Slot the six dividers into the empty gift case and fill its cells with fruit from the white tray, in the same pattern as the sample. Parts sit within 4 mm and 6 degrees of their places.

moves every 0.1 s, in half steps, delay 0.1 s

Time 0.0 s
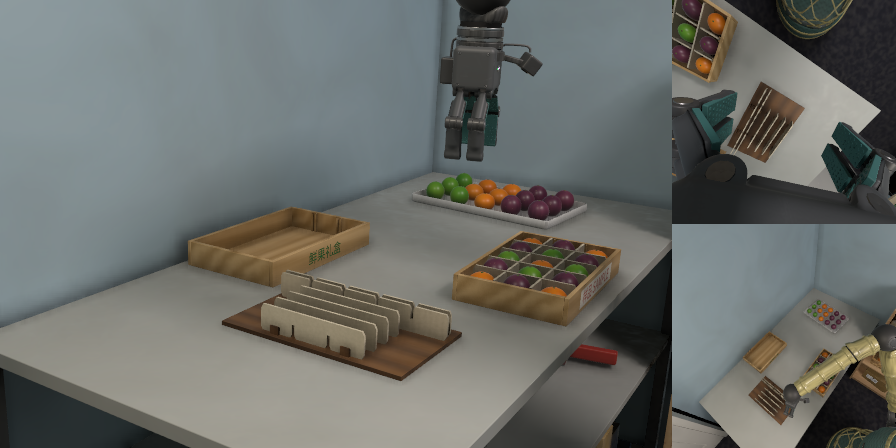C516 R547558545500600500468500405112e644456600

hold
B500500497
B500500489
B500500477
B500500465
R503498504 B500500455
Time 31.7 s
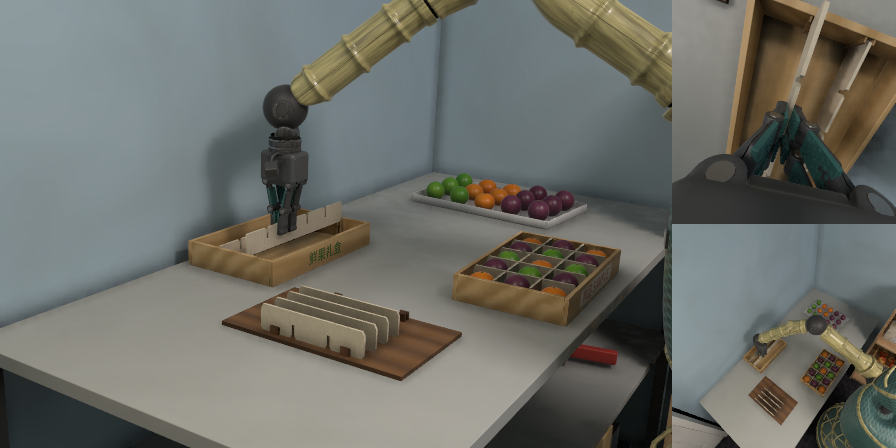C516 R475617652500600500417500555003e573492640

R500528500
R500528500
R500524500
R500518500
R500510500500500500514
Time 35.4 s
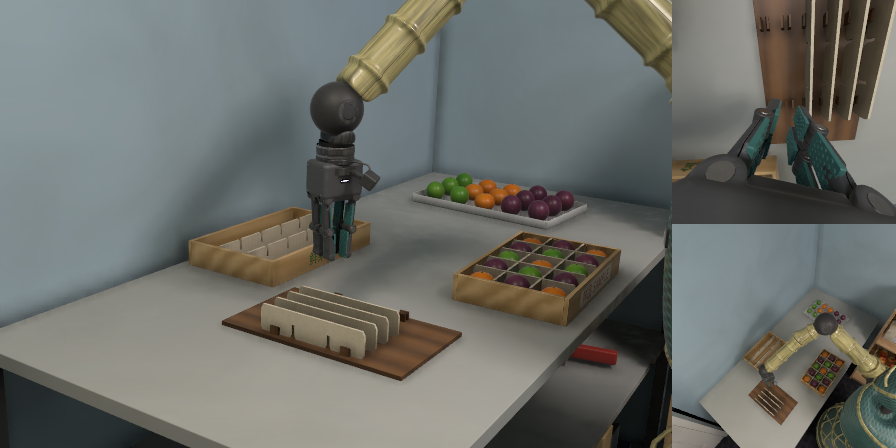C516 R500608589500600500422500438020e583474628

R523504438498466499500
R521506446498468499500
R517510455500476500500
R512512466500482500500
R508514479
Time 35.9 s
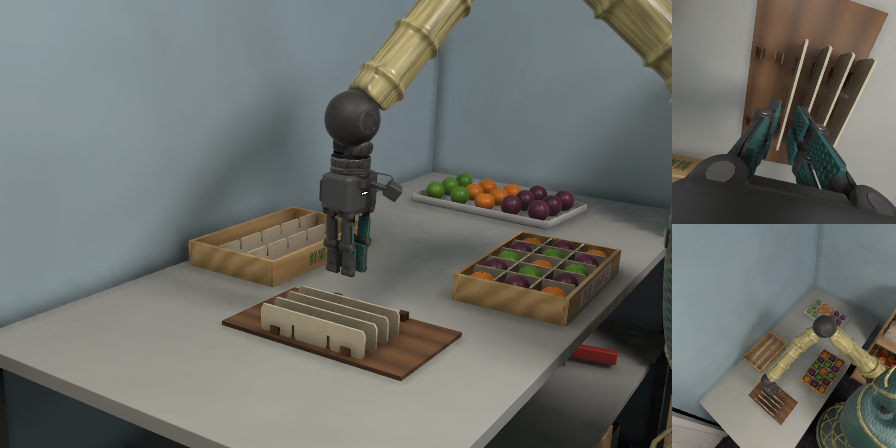C516 R505610574500600500442500419020e582474624

R503512493498496499500
hold
hold
hold
hold
R501510498
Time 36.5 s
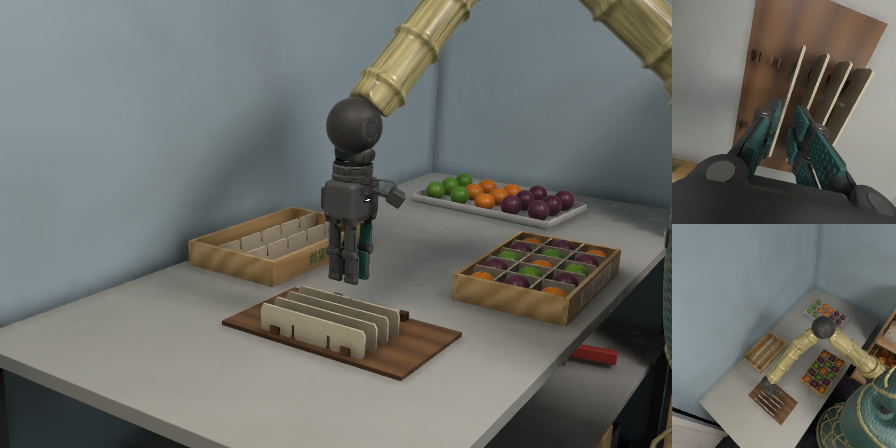C516 R506612572500600500445500417020e580475624

R501522498
R503538499
R502546501e478522494
R500548500500498500500e477526493
R500540500e481522493
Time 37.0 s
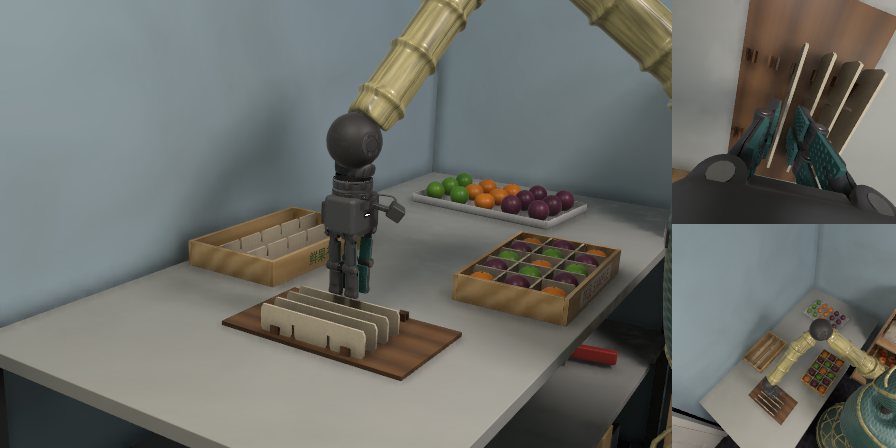C516 R506619572500600500444500417020e577479622

R501528498e487514494
R501514498e493506497
R500506500e497502496
hold
hold
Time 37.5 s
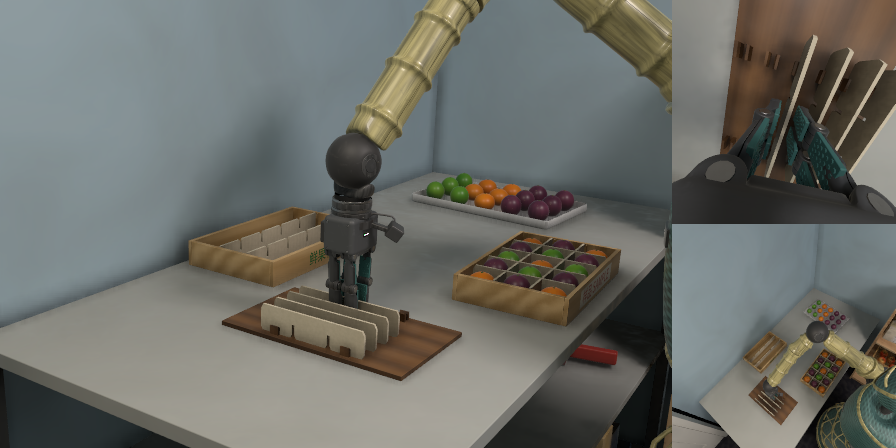C516 R506626572500600500445500416020e574482621

hold
hold
R500498500500500500480
hold
hold
R500500500
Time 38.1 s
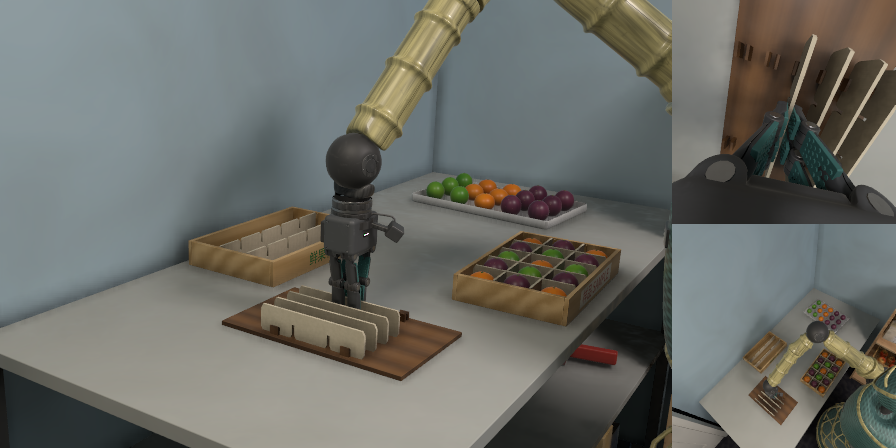C516 R506626572500600500445500416003e574482621

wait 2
R500490500
R500476500
R500454500e522478510
R498436504e527472517
R487428523e530474530
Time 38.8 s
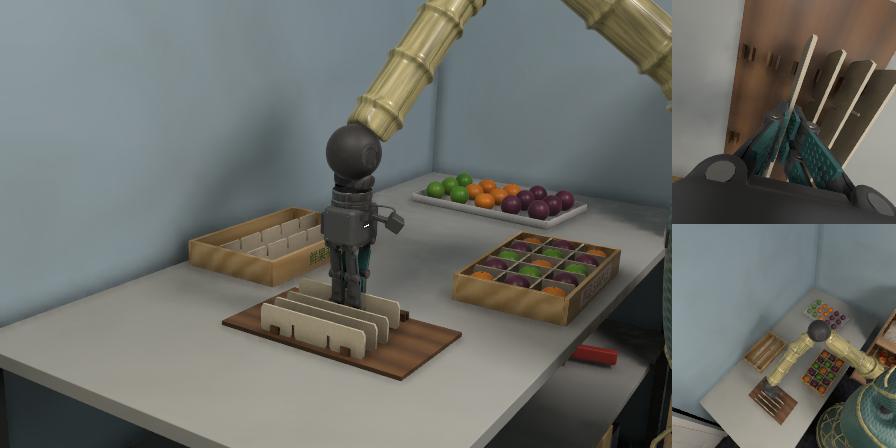C516 R506621572500600500445500416003e577479622

R472430544e529484542
R457454568e515504552
R445476587e503520555
R443494592e494530555
R442500594e492534549
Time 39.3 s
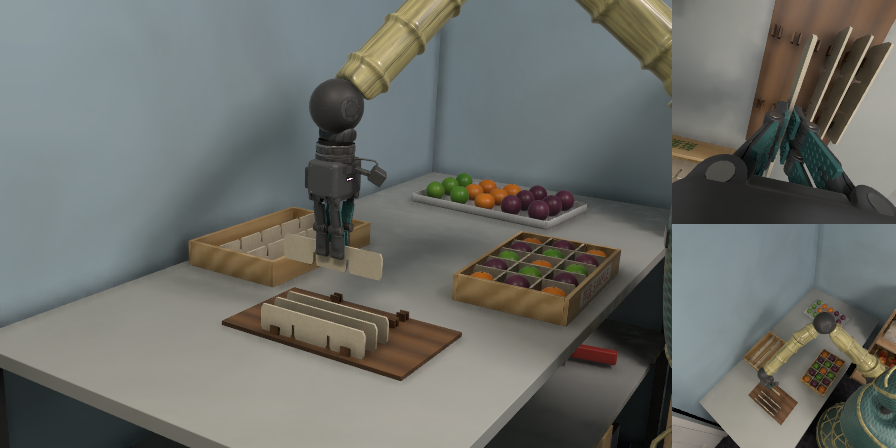C516 R498606586500600499445500416003e582478634

R442500594e490534544
R443502592e489538541
R440500593e488538539
R441502596e487542536
R442500594e487542532
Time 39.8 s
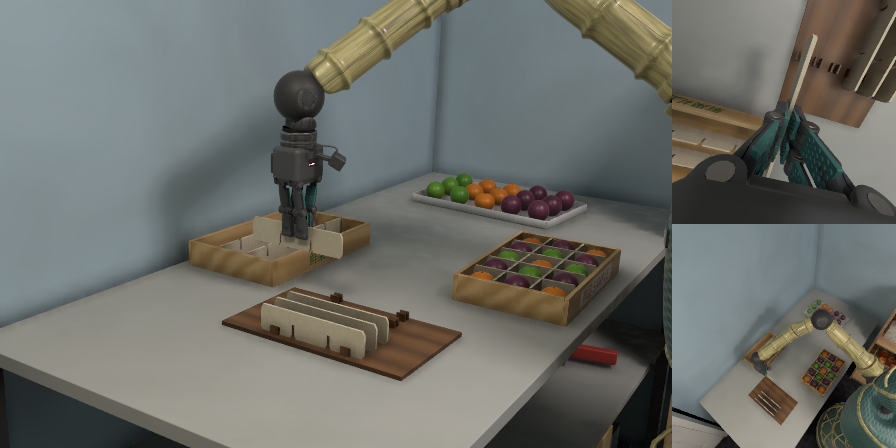C516 R482606611501600499445500416003e579488646

R444502591e484544528
R447500583504500502500e484542524
R451502574
R458506564
R466510553
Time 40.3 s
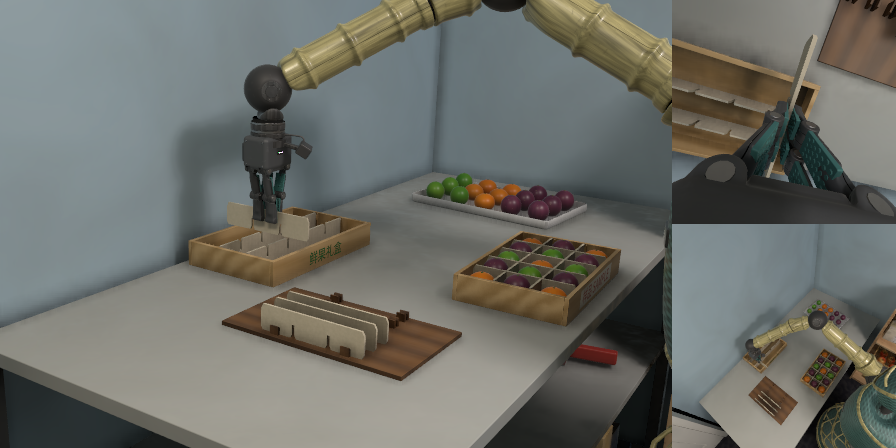C516 R467606635501600500445500416003e575500654

R475514539
R483516527
R490516515
R496512505
hold
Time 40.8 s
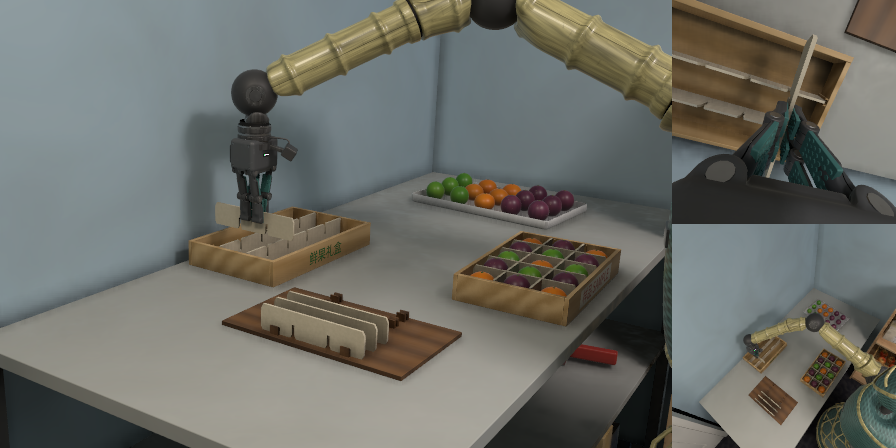C516 R461610645500600500445500416003e572507655

R501500498
hold
hold
R500506500
R501514498
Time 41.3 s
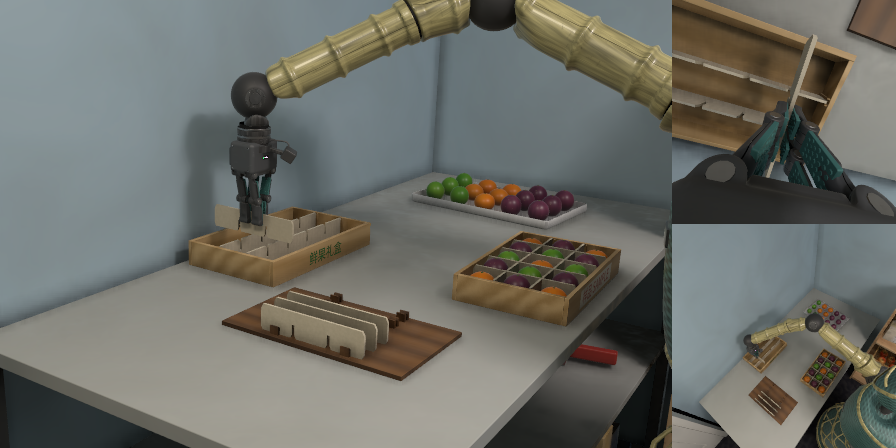C516 R461611646500600500445500416003e572508655

R501518498
R500518500
R500518500
R501518498
R501520498e498514508
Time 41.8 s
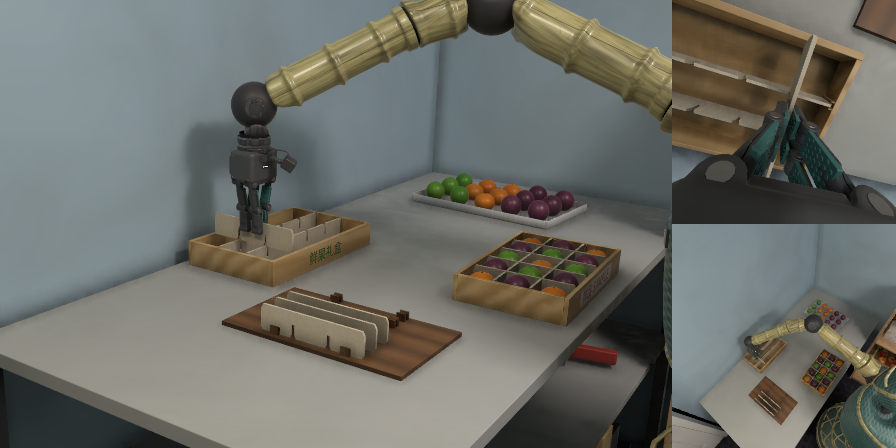C516 R461616645500600500445500416003e570510655

R500522500e498516508
R502526501
R500526500
R501528498
R500528500
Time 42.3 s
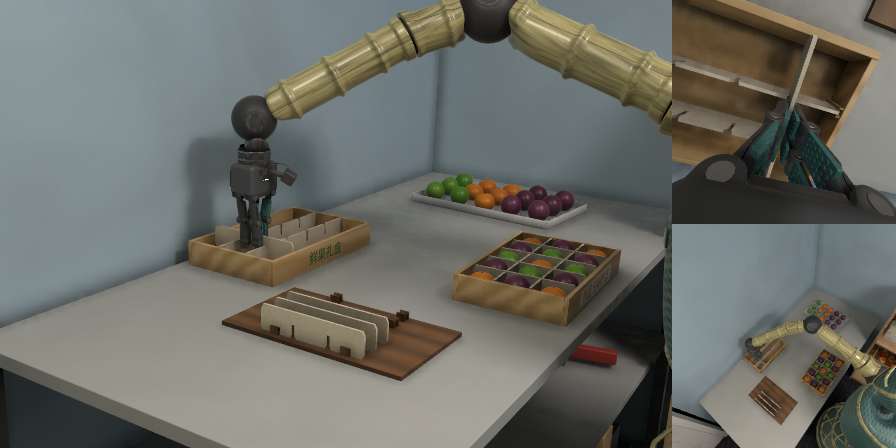C516 R461622645500600500445500416003e569513656

R500520500
R500510500500500500514
R501502498
hold
hold
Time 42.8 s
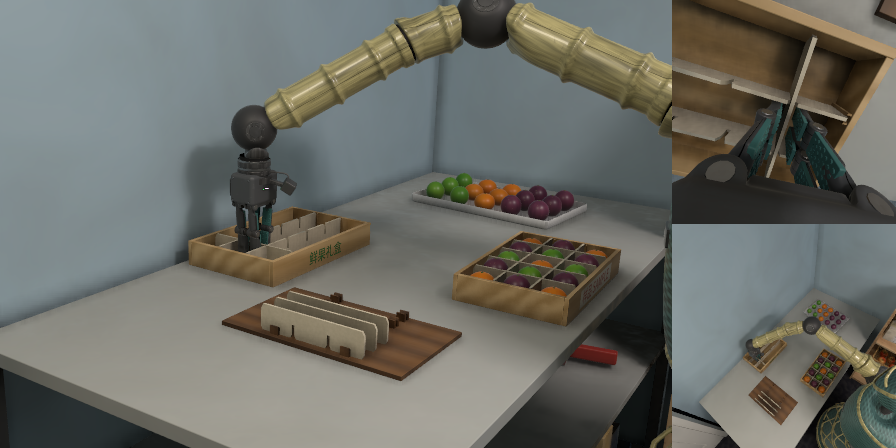C516 R461626645500600500445500416020e568516656

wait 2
R500500500
R500498500
R500490500
R501476498
R502454496
R504434491
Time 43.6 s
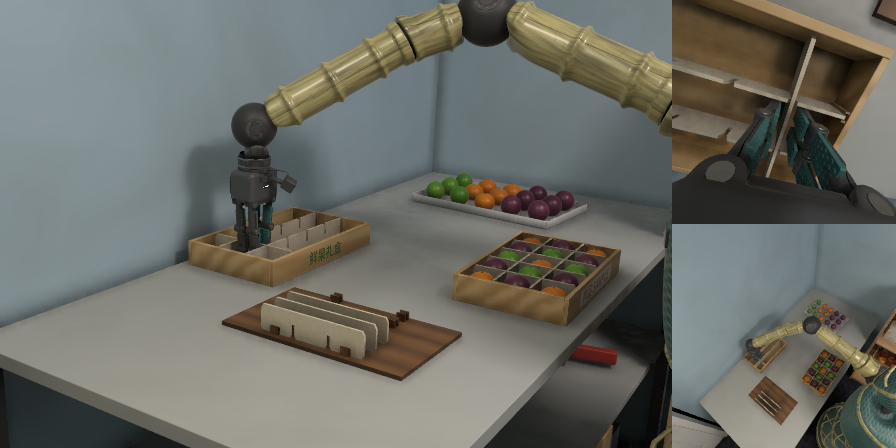C516 R461625646500600500445500416020e569514656

R516430466e522450495
R530436437e525442490
R542458416
R547480405
R550494400
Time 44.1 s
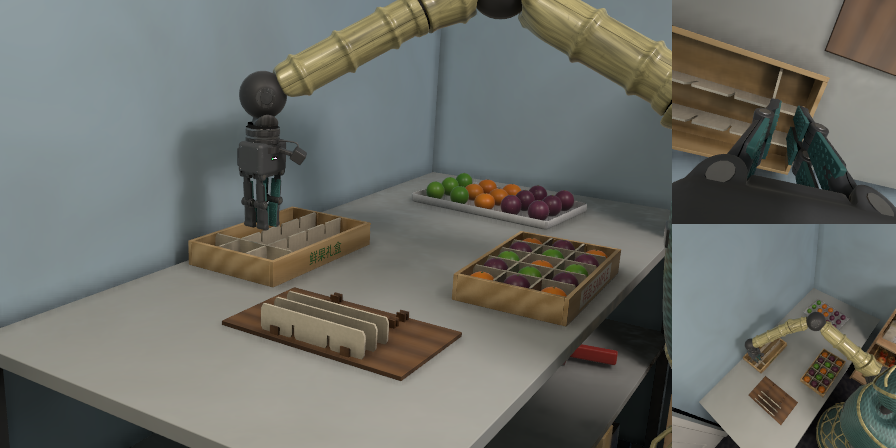C516 R466609636500600500445500416020e574500653

R550498400e511458468
R550498400e509464467
R550500400498500499500
R550500400
R550498400
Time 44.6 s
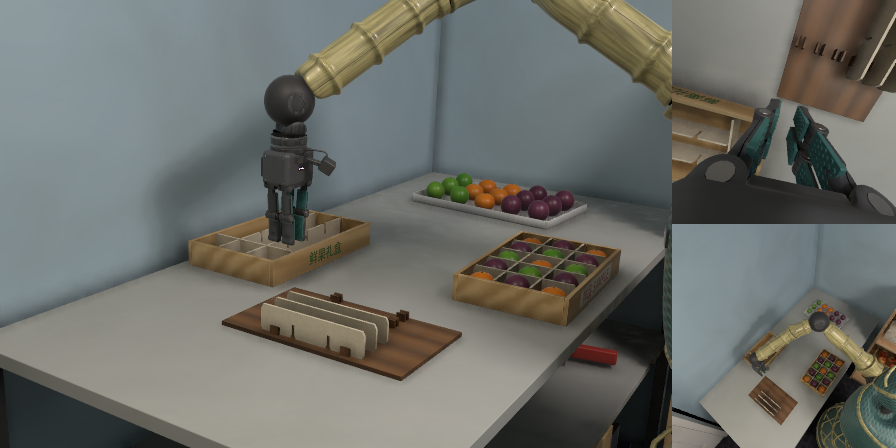C516 R480608607500600501445500416020e577489643

R550498400e504470455
R549498402
R547502410
R541502418
R536504429
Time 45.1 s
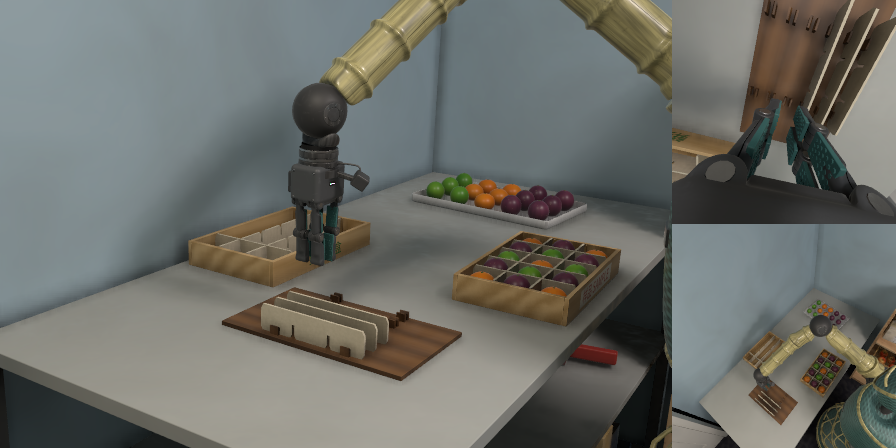C516 R493608581500600501445500416020e578480628

R530506441e499492471
R523510456
R515516467
R509514482
R503512493
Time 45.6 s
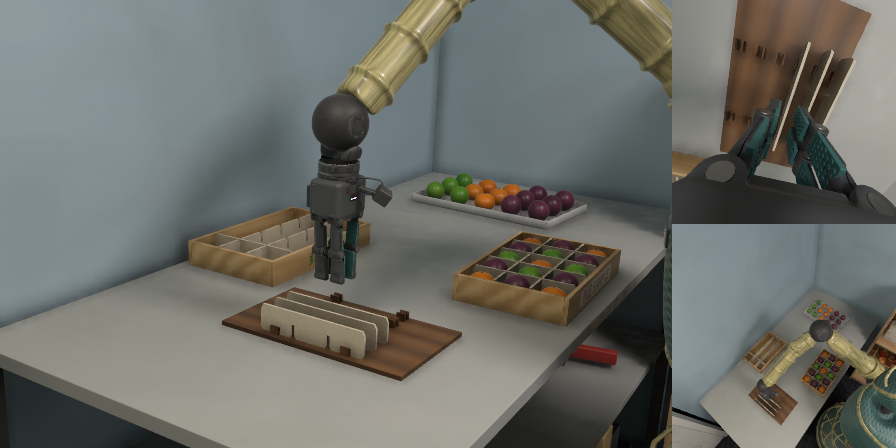C516 R501611566500600501445500416020e577477619

R501506498
hold
hold
hold
hold
R502510501
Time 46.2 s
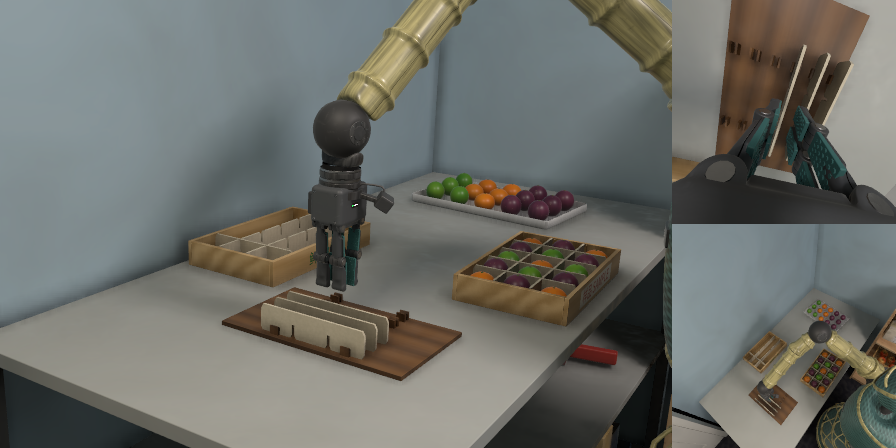C516 R501612565500600500445500416020e577478618

R503522499
R502536496
R499546497
R501546498e479526497
R503540499e484522501
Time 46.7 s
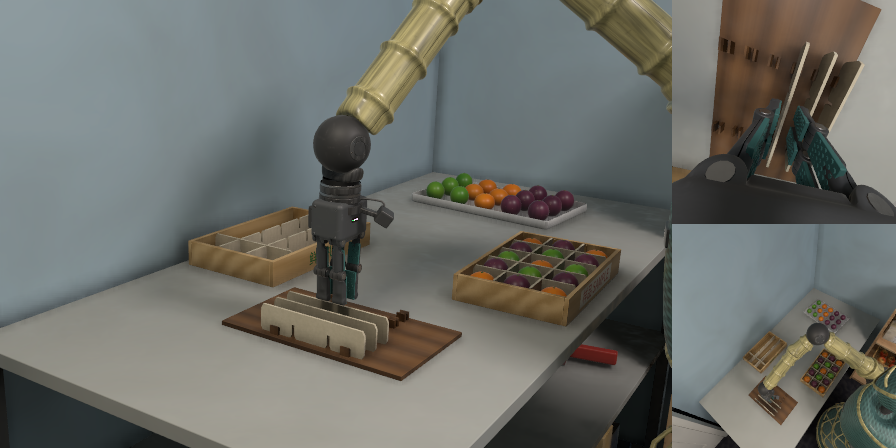C516 R501619565500600500445500416020e574481616

R500526500e490514498
R500514500e494506495
R500506500
hold
hold
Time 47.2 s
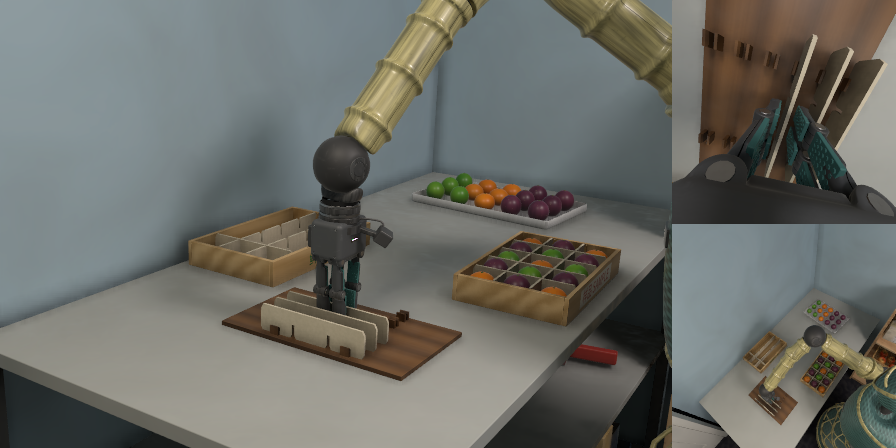C516 R501626565500600500445500416020e571485616

hold
R501500498500500500480
hold
hold
hold
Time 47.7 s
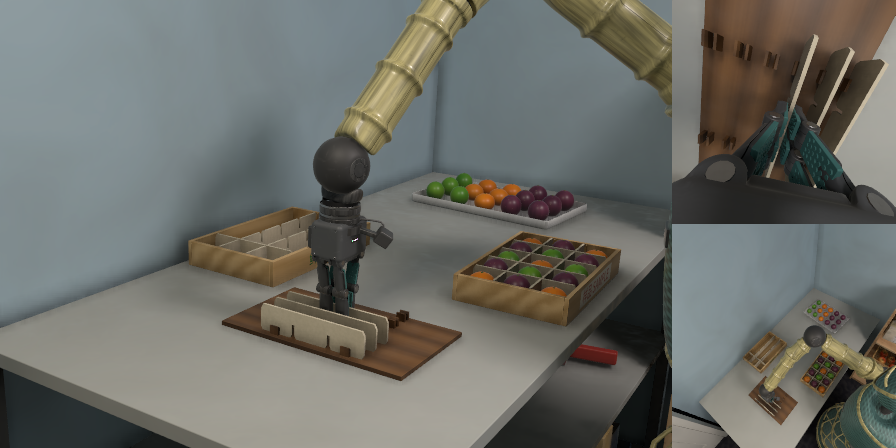C516 R501626565500600500445500416003e571485616

hold
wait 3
R500488500
R500474500
R500452500
R500436504
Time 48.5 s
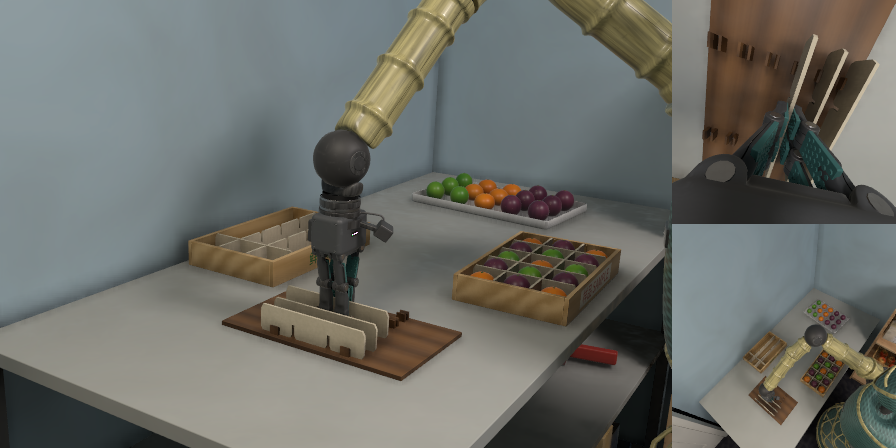C516 R501623565500600500445500416003e572483616

R490426526e532472535
R482430551e530480554
R473452580e523494564
R467478597e516508565
R464494604e509518564
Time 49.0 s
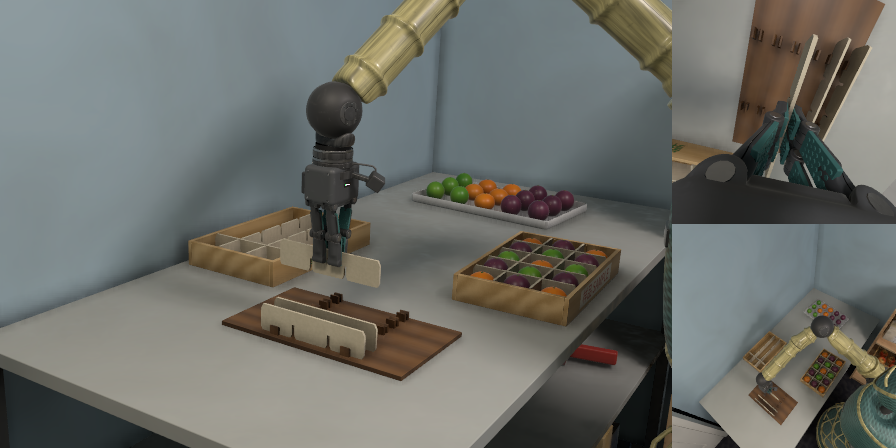C516 R497606578500600500445500416003e579477626

R465498607e507520561
R465500607e505524560
R465502605
R463500606
R465500607
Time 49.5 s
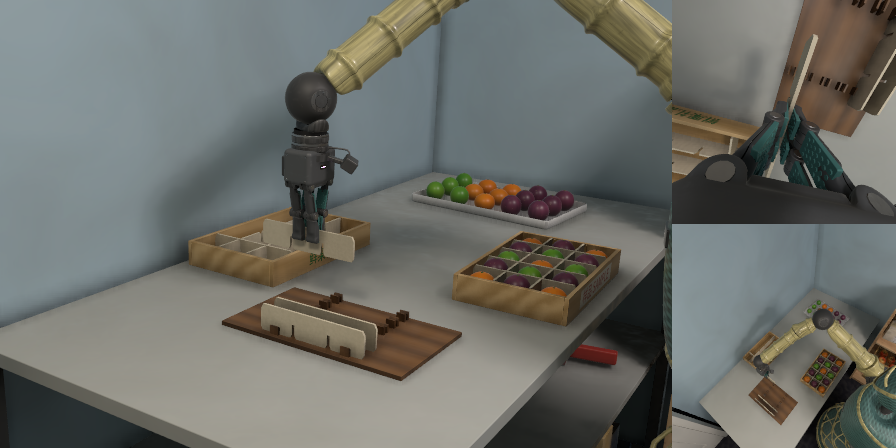C516 R487606606500600500445500416003e581483643

R465502605e505532551
R465500605e503534550
R465500605e501534545
R464500604e499536539
R468502595e498534532
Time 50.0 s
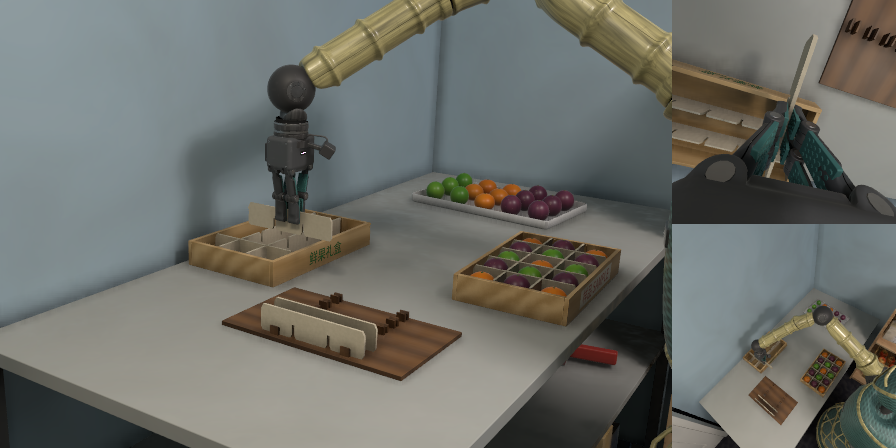C516 R478606635500600499445500416003e582492657

R470502587e498532528
R474506574e494532522
R479508563e494528517
R485514546e494524513
R490516531
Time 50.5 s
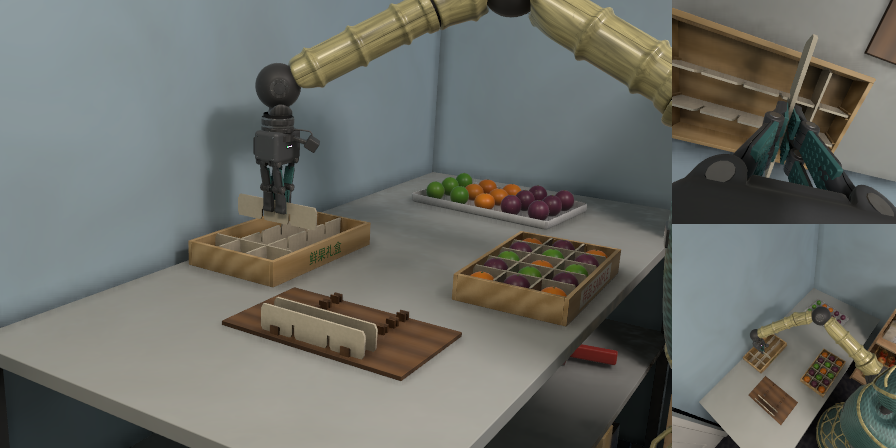C516 R471608656500600500445500416003e581502664

R495516515
R497512505
hold
R500500500
hold
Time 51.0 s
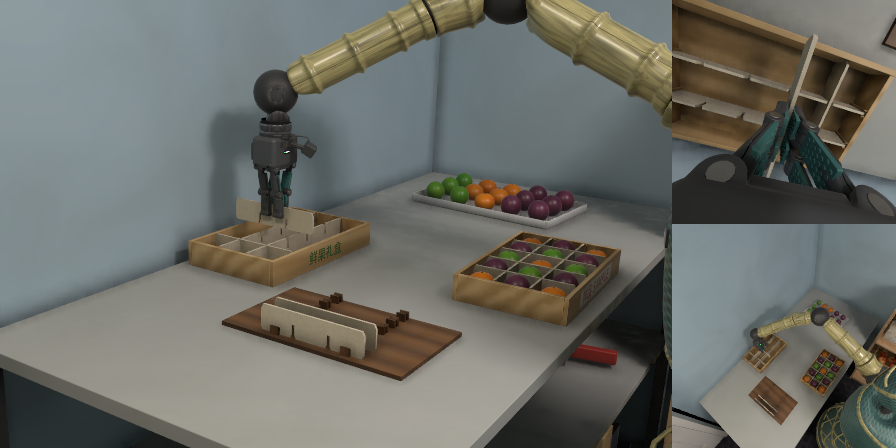C516 R470611659500600500445500416003e580505665

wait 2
R501506498
R501514498
R500518500
R500518500
R500518500
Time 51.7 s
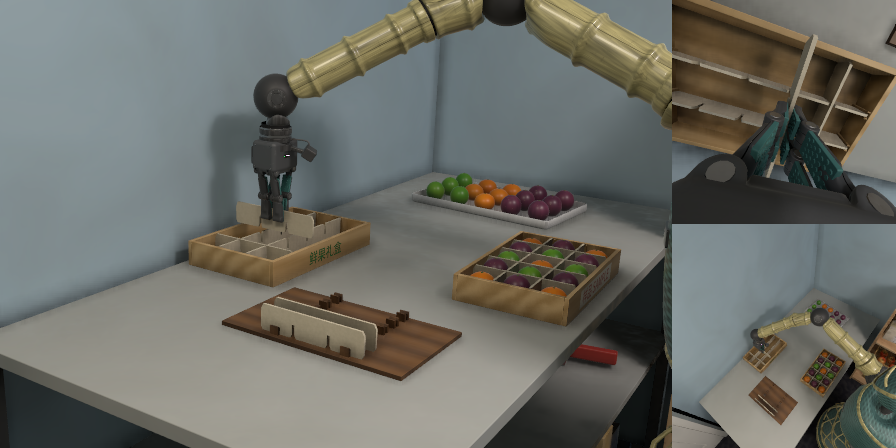C516 R470613660500600500445500416003e579506665

R501518498
R501520498
R500522500
R500526500
R500528500e496516505
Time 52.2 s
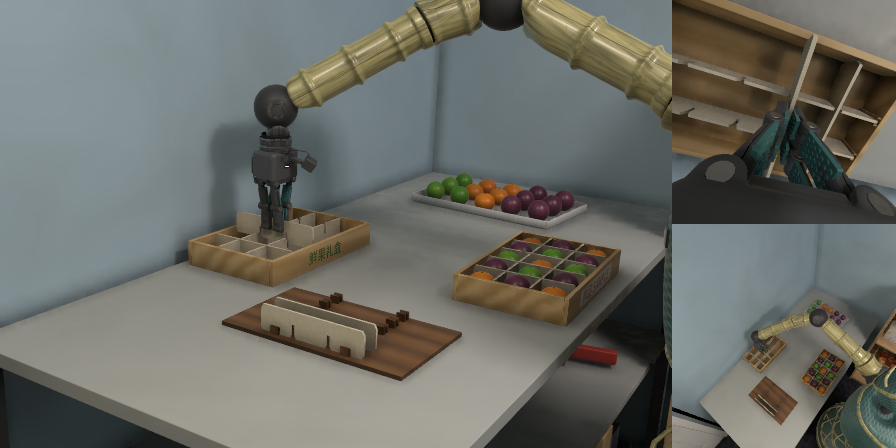C516 R470618659500600500445500416003e578508665

R501528498e495518506
R501526498
R500520500
R500510500500500500514
R500502500
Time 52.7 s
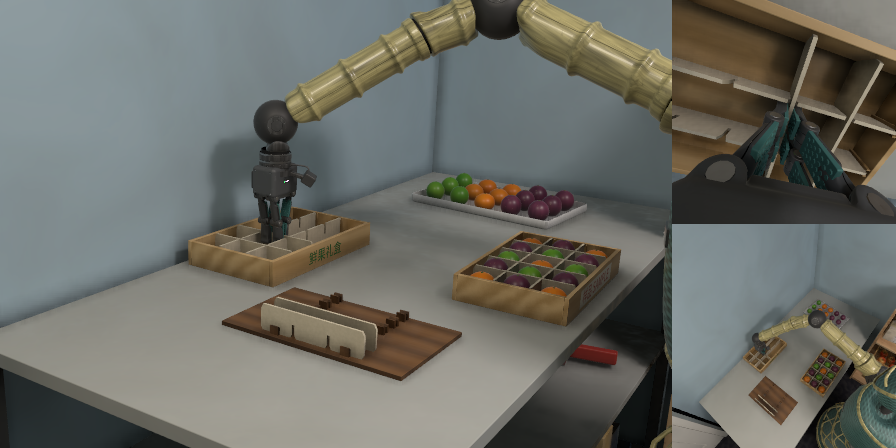C516 R470626659500600500445500416003e576512666

hold
hold
hold
hold
R501490498
R501478498
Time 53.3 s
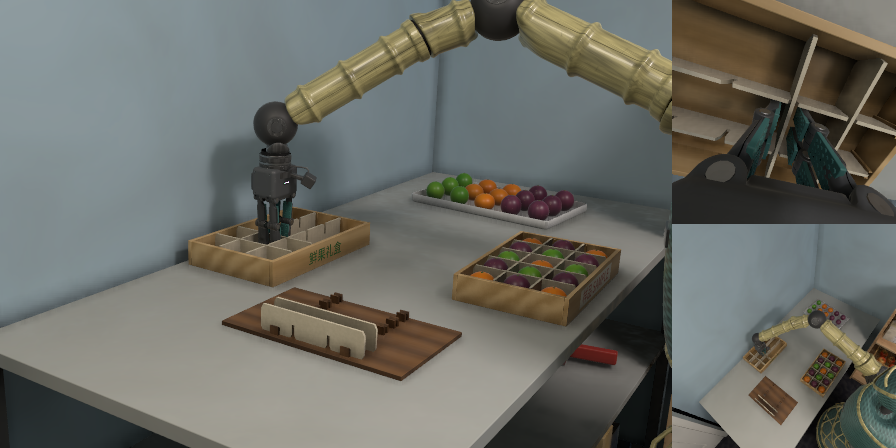C516 R470626660500600500445500416020e576513666

R501458498
R501442494
R507432470
R513434444e518450484
R521452419e513454477
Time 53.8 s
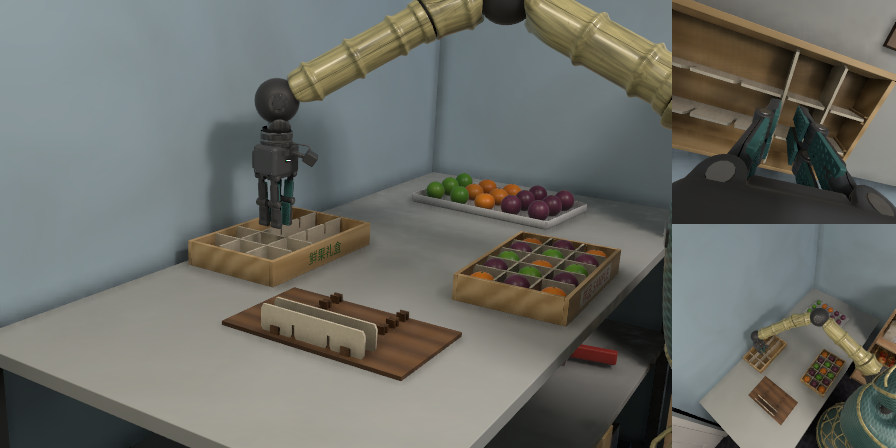C516 R471613655500600500445500416020e579505664

R525476406e507458468
R527492397e501462461
R526496395e497466459
R527498396e496470458
R527500397e494472457
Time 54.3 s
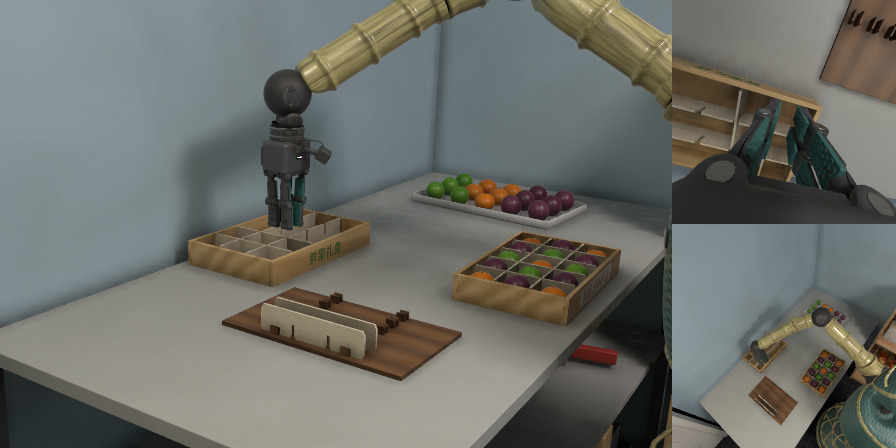C516 R477608632500600500445500416020e580494656

R526500399e493474455
R527498397e492474452
R527498397e493476450
R527498397e494478448
R527500397e493482446
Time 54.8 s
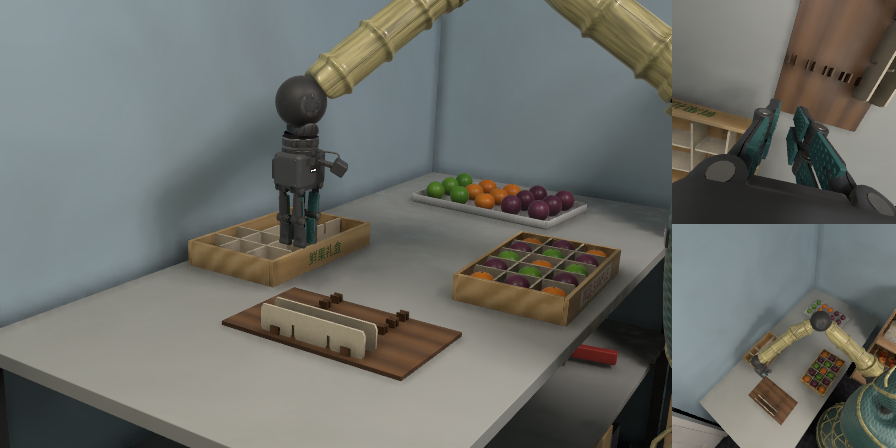C516 R485608602500600500445500416020e579486642

R527500397e493482446
R527498397e492482443
R527500402e492484443
R523500409e493488446
R521502419e494492453
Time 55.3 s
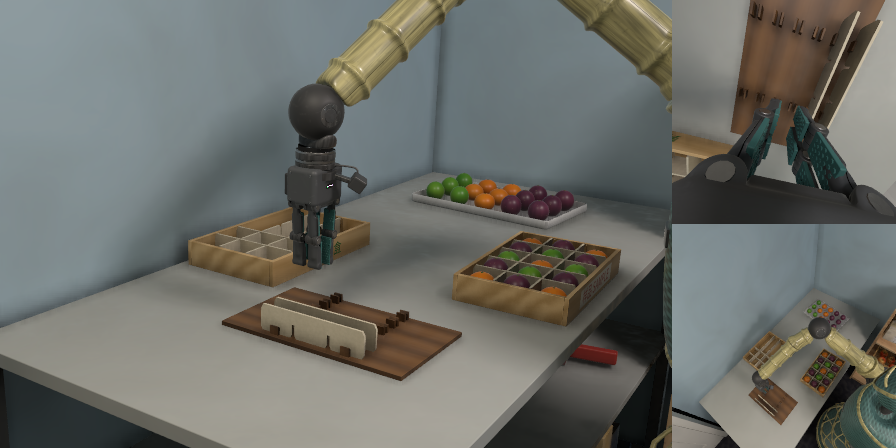C516 R491608578500600501445500416020e576481626

R519506432e493496459
R517510442e492500465
R512512457
R507514470
R503514484
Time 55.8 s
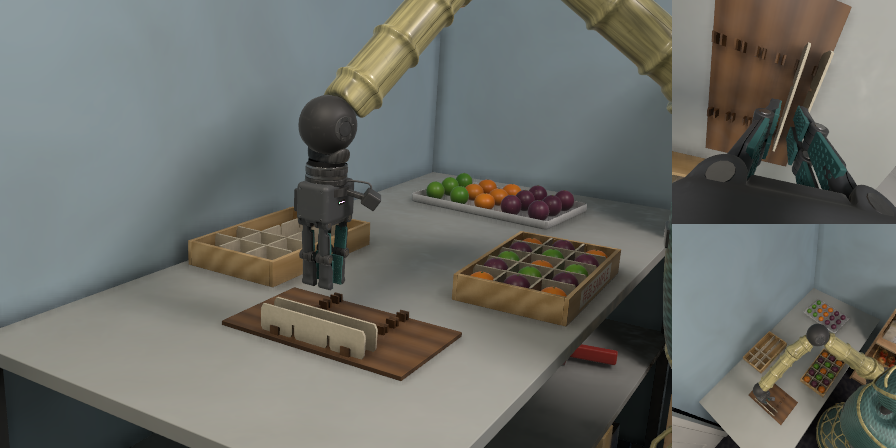C516 R496610560500600501445500416020e574480615

R502512492
hold
hold
hold
R502506501
R503516499
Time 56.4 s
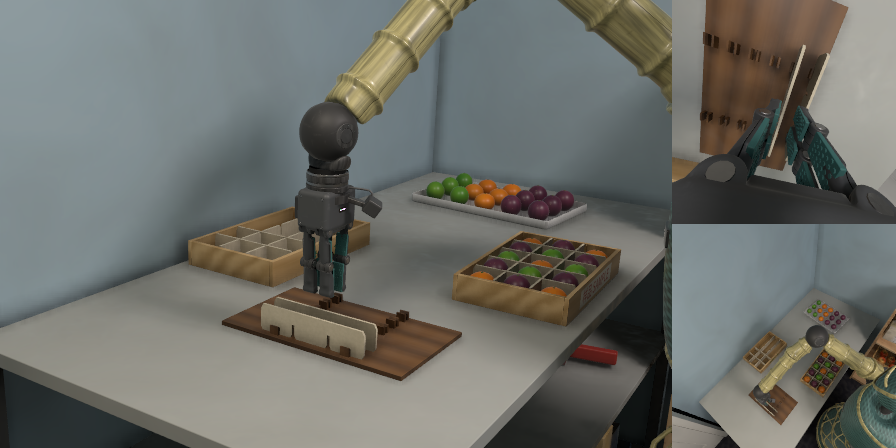C516 R496612558500600500445500416020e573481613

R501530498
R501540498
R501542498
R501538498e484520497
R501534498e486520498
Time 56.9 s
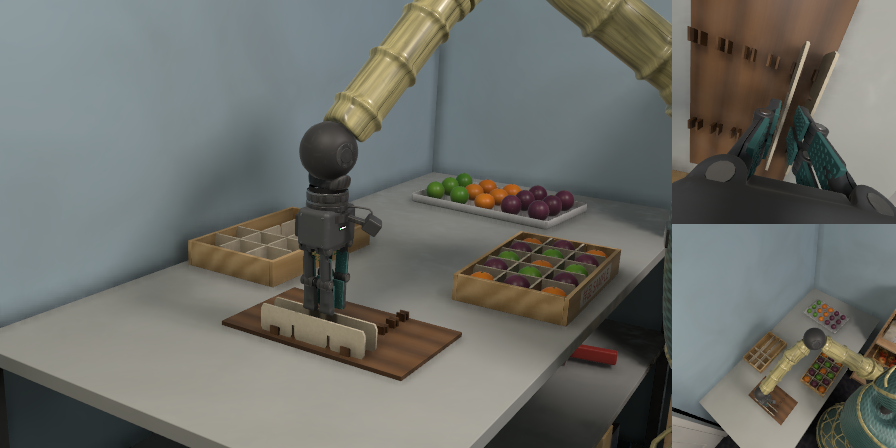C516 R497620558500600500445500416020e570485611

R500528500
R502518501
R502510501
hold
hold
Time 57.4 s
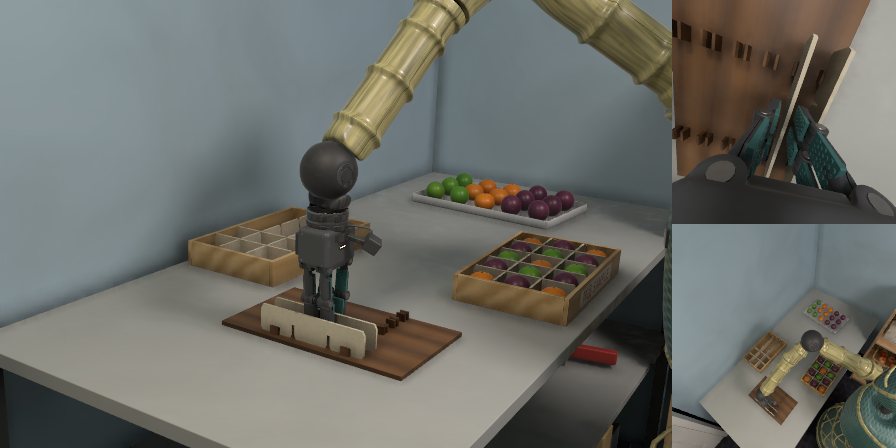C516 R497627558500600500445500416020e568488611

hold
R501498498500500500480
hold
hold
hold
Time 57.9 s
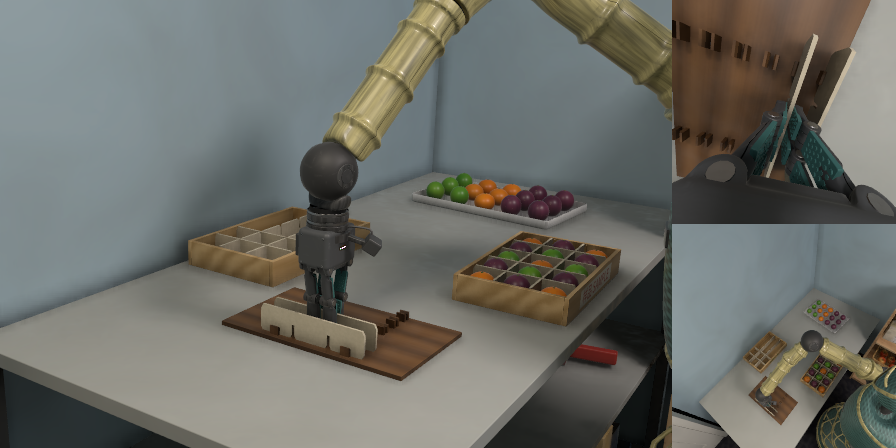C516 R497627558500600500445500416003e568488610

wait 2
R500490500
R500478500
R500456500
R498438504e525470516
R497424521e531466532
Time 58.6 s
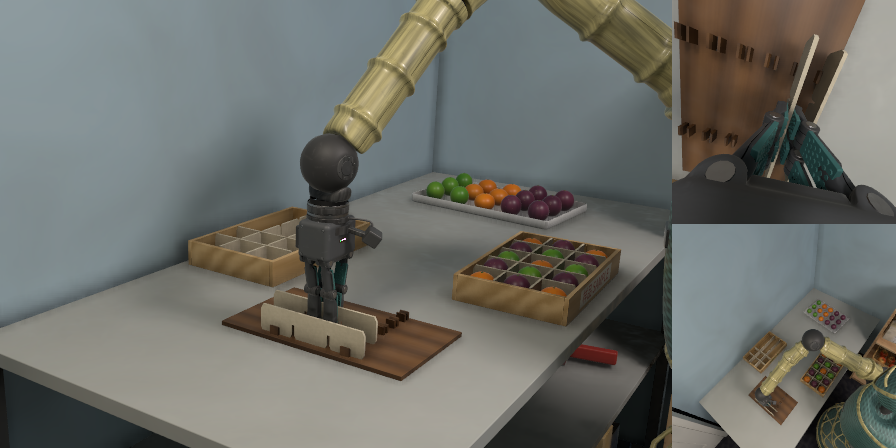C516 R497622557500600500445500416003e570485611

R494424541e534466545
R488442572e530478558
R486468595e524492567
R483488605e518502569
R483496605e515508567
